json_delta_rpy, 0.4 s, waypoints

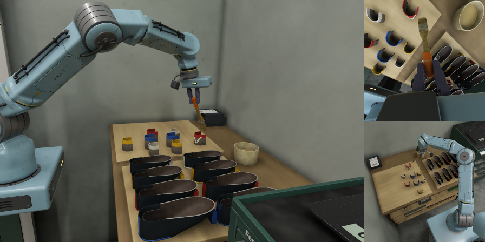R 670 49 232, 19 4 -98, 76 -64 12, 16. Camera 357 -820 416, 29 92 -28, 96 -29 3

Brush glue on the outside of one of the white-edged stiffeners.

{"arm": {"position": {"x": -36.6, "y": 57.4, "z": -1.4}, "rotation": {"roll": -4.2, "pitch": 0.5, "yaw": 29.1}, "grip": 0.00}}
